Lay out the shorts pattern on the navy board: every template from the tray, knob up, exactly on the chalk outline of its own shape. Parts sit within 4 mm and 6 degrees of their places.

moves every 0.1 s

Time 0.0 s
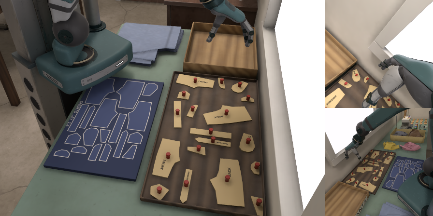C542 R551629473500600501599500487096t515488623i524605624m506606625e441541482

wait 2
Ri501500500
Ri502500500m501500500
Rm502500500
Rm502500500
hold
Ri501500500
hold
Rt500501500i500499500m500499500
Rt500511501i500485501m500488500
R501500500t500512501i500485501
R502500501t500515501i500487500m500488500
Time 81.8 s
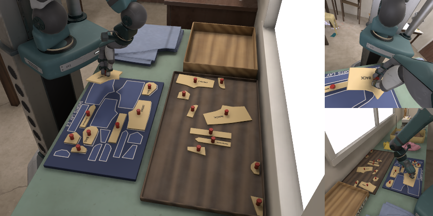C542 R450657471487595472440515578005t515536624i524555625m506558625e422542494

R478508518511483500500
R487507510507490500500
R493505505504495500500
R497502502
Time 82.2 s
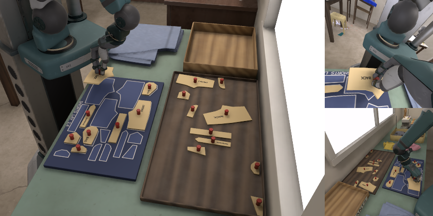C542 R445660475491597478429509570005t515536624i524555625m506558625e419541495

hold
hold
R500508500500501502500
R500515500499503503500
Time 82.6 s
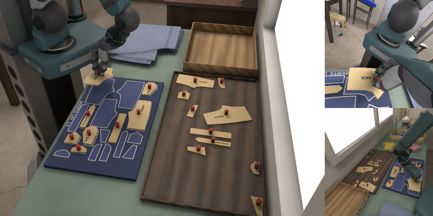C542 R445662475489597479430508571005t515536624i524555625m506558625e421542495

R501518499499503503500
R500517500499503503500
R499516500
R499513500
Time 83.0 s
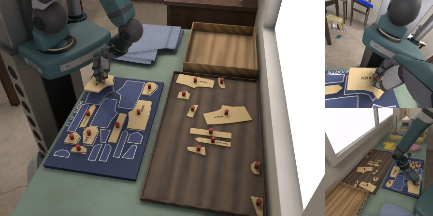C542 R445669475485596478432506573005t515536624i524555625m506558625e429544491

R500508500
R500504500
R499504499500501500500
R498505497500502500500t500501500
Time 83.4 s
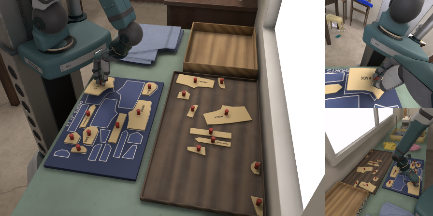C542 R445671475484596478433506574005t515536624i524555625m506558625e431545489

R498507496500502500500i500499500m500499500
R498508497500502500500t500499500i500501500m500501500
R498508497500502500500t500497500i500504500m500504500
R498507498500502500500t500495500i500506500m500506500
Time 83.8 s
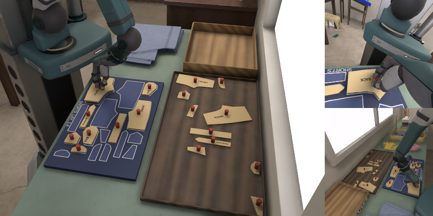C542 R444675473484596479435506576010t515534624i524558626m506560625e434547487

R499505499t500494500i500509500m500507500
Rt500497500i500506500m500503500
R500500500i500503500
Rm500501501
hold
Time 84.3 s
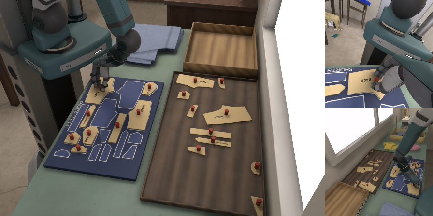C542 R444675473484596478436506576019t515530624i524564626m506563625e435547486

R500496500m500501501
R500492500
R500486500
R501483500499501500500t500501500i500499500m500499500
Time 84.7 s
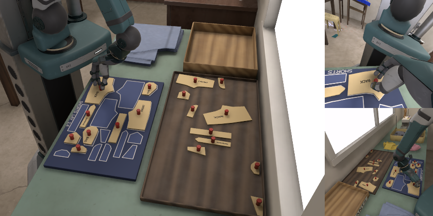C542 R444672473484596479436506576019t515530624i524564626m506564626e432546488

R510488498495504500500t500505499i500497499m500497499
R521495495491508500500t500501500i500499500m500499500
R534499492485514499500i500499500m500499500
R543499490481520498500
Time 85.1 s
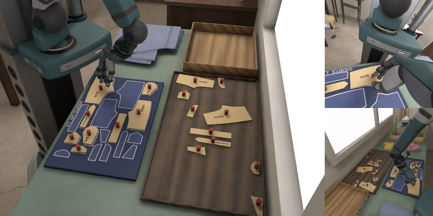C542 R452669471481593468445517582016t515532624i524563625m506563625e432546489

R549499488480525497500
R552499486480528496500
R554499485481531495500
R554499484482533494500
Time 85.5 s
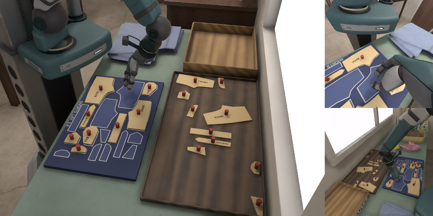C542 R473668465468582452481544588016t515531624i524562625m506562625e441550488

R554500484484534493500
R554501483485535492500
R554501483486536491500
R554500482488537491500
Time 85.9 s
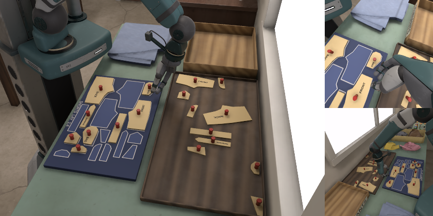C542 R495667459452575455529562573016t515531624i524562625m506562625e450556485

R554500482489537491500
R553501481491538490500
R553501481492539489500
R552501481494539488500
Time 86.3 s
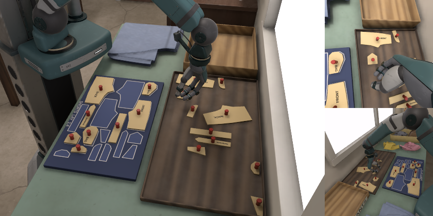C542 R518668452442578476569563536016t515531624i524562625m506562625e459564480

R552501481495538488500
R551501481497538488500
R548501482498536488500
R543500483499533488500
